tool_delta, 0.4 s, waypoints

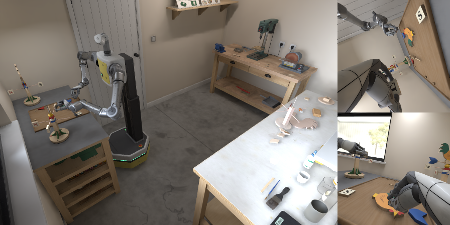R -1000 1145 1825, 0 77 -64, -70 -46 -54, 0, tips 18 45 134, 26 55 136, 7 53 135, -11 45 65. L -991 1014 1448, -95 24 -20, 23 8 -97, 24, tips 15 -23 122, 17 -77 124, 7 -48 68, -11 -46 60. Base. Camera 2081, 0 59 81, 100 0 0

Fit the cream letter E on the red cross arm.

R500500500500500500500t500501499i499497499m499500500r500500499 L502509501499500503486t501488498i502512497m500500500r500501501 B500500500
